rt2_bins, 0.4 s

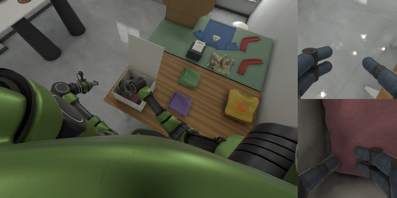R 399 223 62, 7 19 -98, -23 -95 -21, 19, tips 0 -19 144, 12 17 146, -12 17 146. L 409 458 135, 63 27 -73, 22 -96 -17, 40, tips 0 29 146, 12 -28 146, -12 -28 147. Base. Camera 87 10 821, 35 5 -93, 15 -99 0

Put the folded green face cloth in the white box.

0 139 99 170 118 133 120 182 128 128 128 128 131 128 128 130 128 128 128 128 128 128 128 174 128 128 128 128 128 128 128 128 128 128 128 128
